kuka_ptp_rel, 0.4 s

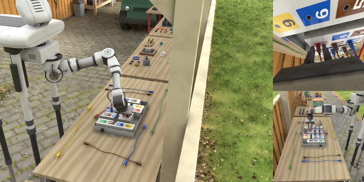R joints -35 105 111 106 96 102 22, 715 27 76, 1 62 -78, -100 0 -1, 26. Torso joints 682. Base. Camera 1152 -1315 1026, -24 84 -48, 96 28 2

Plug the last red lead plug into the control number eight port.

PTP_REL {A1 -2.10, A2 0.95, A3 -6.90, A4 5.47, A5 -7.09, A6 -0.21, A7 -4.59}
